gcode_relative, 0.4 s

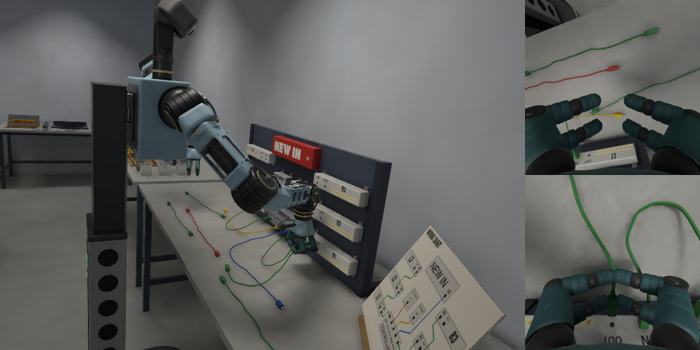R 477 -238 58, 5 0 -100, -2 100 0, 0, tips 19 -3 108, 19 7 109, -19 11 108, -19 -11 108. L 284 407 172, 2 -1 -100, 29 96 -1, 24, tips 19 20 109, 19 -20 109, -19 -20 109, -19 20 109. Base. Camera -184 -1214 589, 44 87 -22, 90 -43 9

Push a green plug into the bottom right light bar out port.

T1 G91 G1 X12.4 Y-0.2 Z1.0 A0.1 B-0.5 C0.8 S0.0
T2 G91 G1 X0.0 Y0.0 Z0.0 A0.0 B0.0 C0.0 S24.2
